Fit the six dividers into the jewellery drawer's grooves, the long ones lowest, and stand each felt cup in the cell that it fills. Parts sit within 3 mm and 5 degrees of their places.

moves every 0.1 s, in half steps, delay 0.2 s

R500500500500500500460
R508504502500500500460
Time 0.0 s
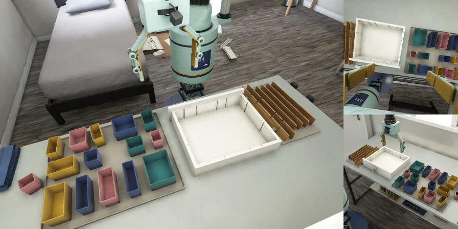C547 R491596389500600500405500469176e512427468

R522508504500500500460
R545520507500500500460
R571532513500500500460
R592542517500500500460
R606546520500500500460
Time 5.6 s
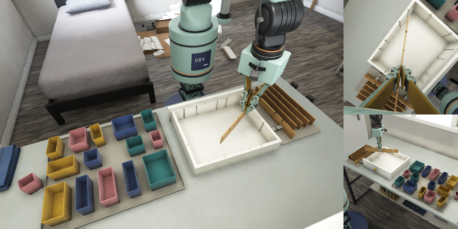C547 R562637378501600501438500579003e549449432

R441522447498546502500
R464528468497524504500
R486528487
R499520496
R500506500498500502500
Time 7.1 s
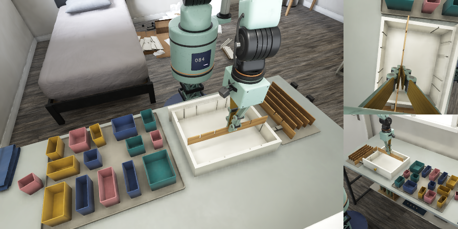C547 R549647367500600500472500596003e542457421

hold
hold
R500512500
R500526500
R500542500
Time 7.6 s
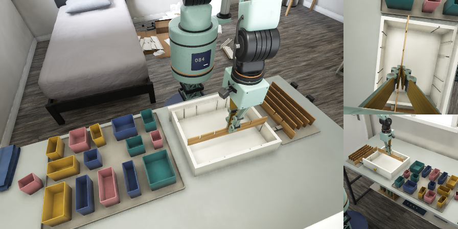C547 R549648367500600500472500596003e542458420

R500548500
R500548500
R500540500
R500530500
R500522500500500500510
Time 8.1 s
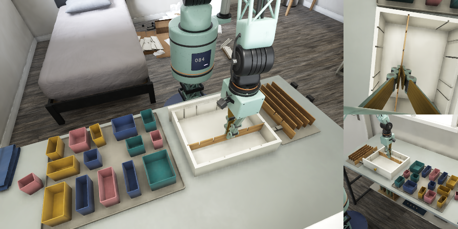C547 R549659367500600500472500596003e543465413

R500510500500500500507
hold
hold
hold
hold
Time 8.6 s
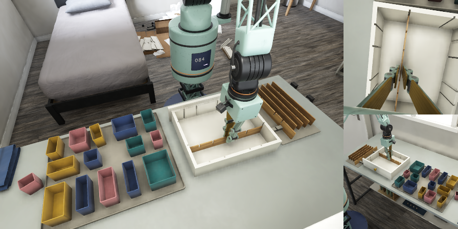C547 R549663367500600500472500596013e544468410

hold
R500486500
R500464500
R502430502
R511412508500496500500
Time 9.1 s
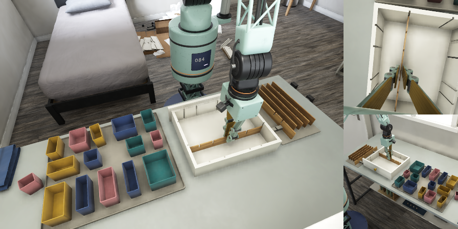C547 R549661367500600500472500596013e544468411

R542420535500474500500
R573448560502450500500
R591476574502430502500
R591492574502422500500
R586500571502418498500
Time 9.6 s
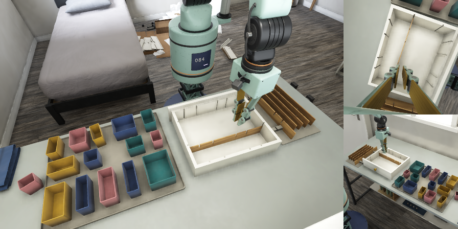C547 R560643376500600499449501586013e548453426

R580500567504418499500
R580500567504418499500
R582504566504418499500
R586508571503420496500
R587516573503424496500
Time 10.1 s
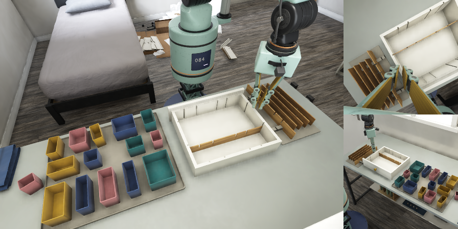C547 R583642394499600499403499526013e565449437

R571530560503438496500
R552544543504456499500
R526544522505476497500
R513534509503492496500
R500518502
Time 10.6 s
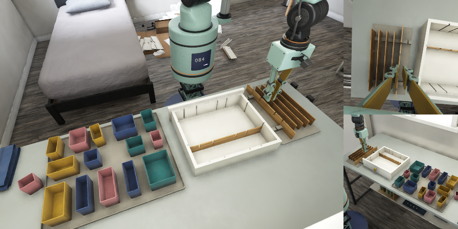C547 R602650410499600499405498469013e584453440

hold
hold
hold
R500510500
R500522500
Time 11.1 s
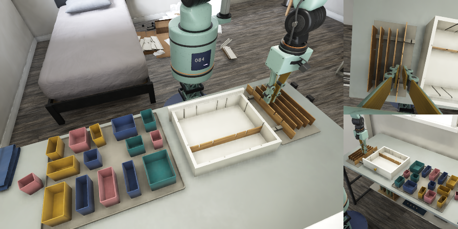C547 R602653410500600500405500469013e585455438

R500536500
R500542500
R500534500
R500524500
R500510500
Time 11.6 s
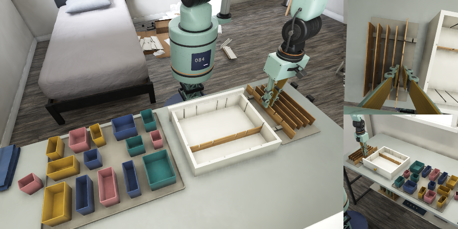C547 R602661410500600500405500469013e587460434

hold
hold
R500500500500500500487
hold
hold
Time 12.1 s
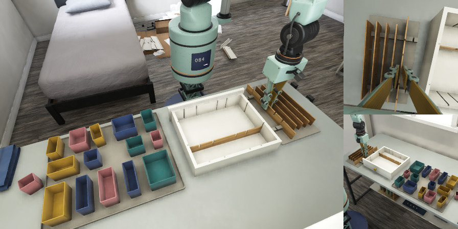C547 R602663410500600500405500469013e589463431

hold
hold
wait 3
R500484500
R500462500
R496428501
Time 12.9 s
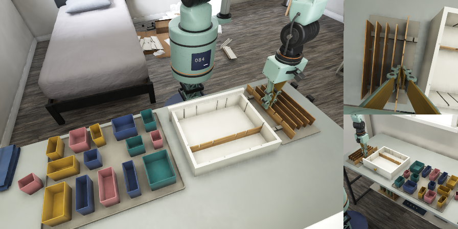C547 R602663410500600500405500469003e588462432

R488406498500496500500
R457404491500480500500
R426422483502462500500
R409454477502448500500
R406480479502440502500
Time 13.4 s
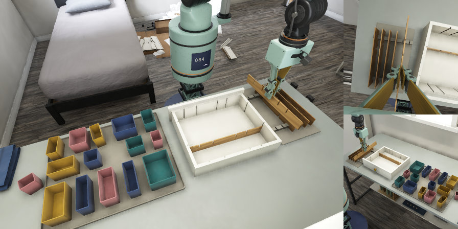C547 R598644409500600499407500463003e578448444

R410496480499438504500
R414500480499436506500
R416502481499434504500
R416502481499434504500
R414502480499434504500
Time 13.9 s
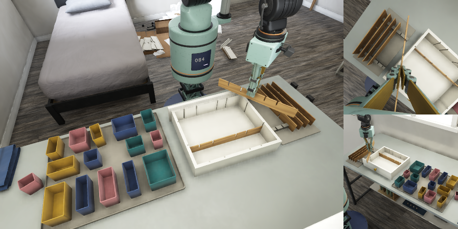C547 R572637403502600500445501417003e556442443

R414502480497436504500
R408504479499436504500
R406504479499440504500
R410512480499450504500
R422520484499462504500
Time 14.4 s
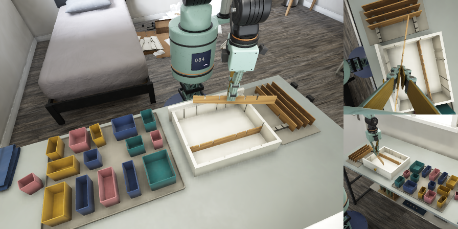C547 R551637399502600500497500400003e543442440

R449526490499478504500
R478528496
R496520499
R500508500
hold
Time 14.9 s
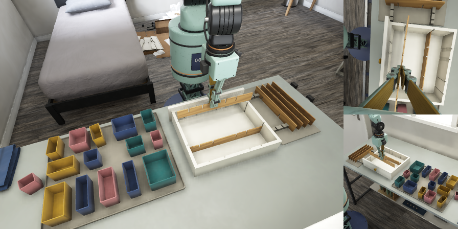C547 R535643395501600501525500403003e533447433

hold
R498506500500496500500
R498510500500494500500
R500512500
R500512500
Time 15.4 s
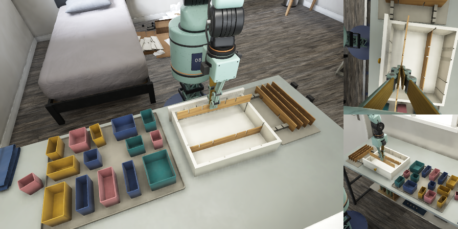C547 R535644395500600500527500404003e533447432

R500512500
R500512500
R500508500
hold
hold
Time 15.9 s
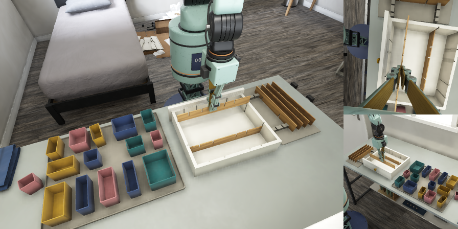C547 R535647395500600500528500404003e533450429

hold
R500512500
R500526500
R500542500
R500546502
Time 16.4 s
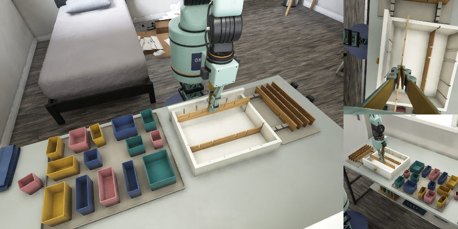C547 R535649395500600500528500404003e533450428

R500546500
R500540500
R500530500
R500520500498500500510
R500510500498500500507
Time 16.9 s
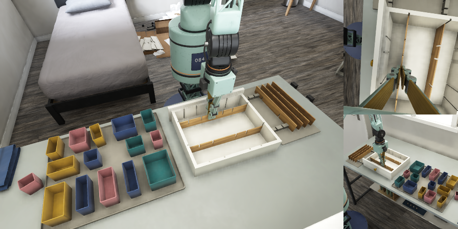C547 R535661395500600501528501404003e533461416

hold
hold
hold
hold
hold
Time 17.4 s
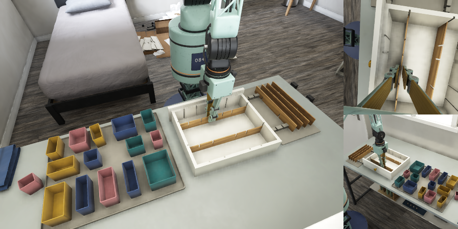C547 R535663395500600500528500404013e533462415

R500486500
R500468500
R500440500
R508422502502498500500
R541422510502486500500
R578440518500474500500
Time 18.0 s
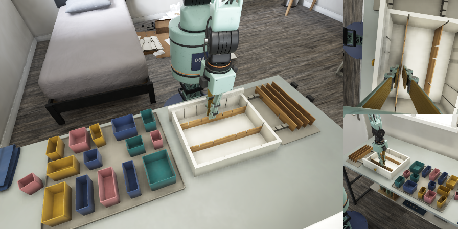C547 R535653395500600500528499404013e533452426

R606468522502460500500
R615486526502448500500
R620500525502440498500
R619500526500436498500
R619500526501432496500
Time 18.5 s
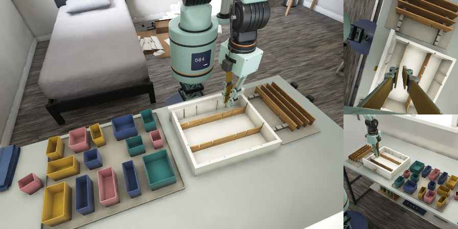C547 R558642400499600500559501419013e553446437

R623502527503430496500
R621502529503430496500
R621502529503428496500
R619502528503432495500
R621506527503436495500
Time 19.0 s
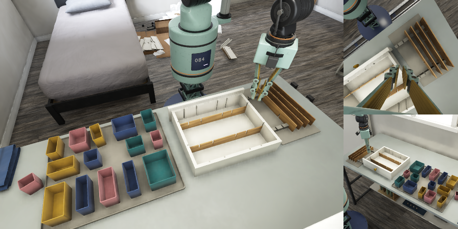C547 R590642407497600499595502470013e575447444

R619512526503442495500
R611520527501450494500
R585534522501462494500
R556544514501474496500
R527540508
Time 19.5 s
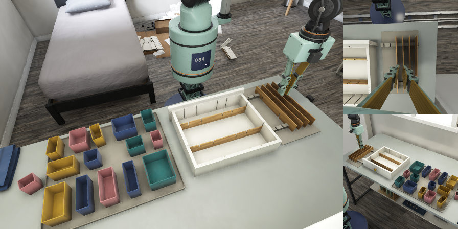C547 R618644412498600499598502519013e592451449

R511532504501496494500
R502516502
hold
hold
hold
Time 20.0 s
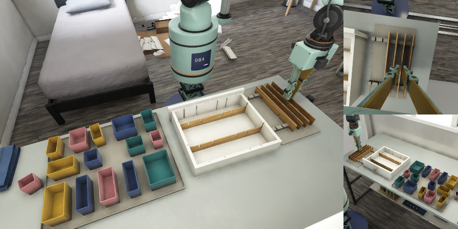C547 R626653414500600500595500531013e599457446

R500512500
R500524500
R502536500
R500540500
R500534500
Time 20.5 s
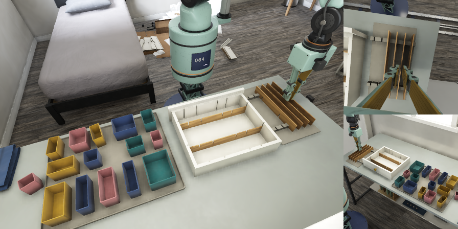C547 R626655414500600500595500531013e600459444

R500524500
hold
R500504500
hold
R500500500500500500487
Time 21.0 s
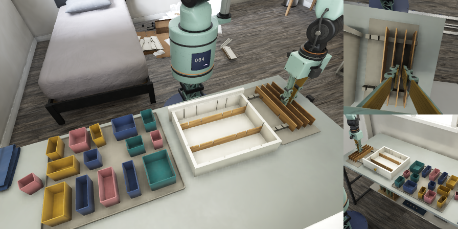C547 R626663414500600500595500531013e604465440

hold
hold
hold
hold
hold
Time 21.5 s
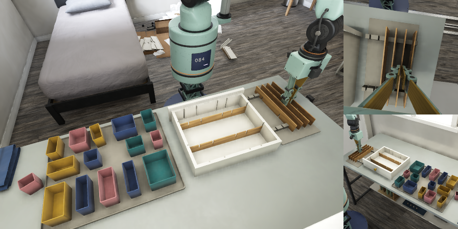C547 R626663414500600500595500531003e604465440

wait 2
R500484500
R500464500
R498432500
R493412496502504500500
R468406487502524502500
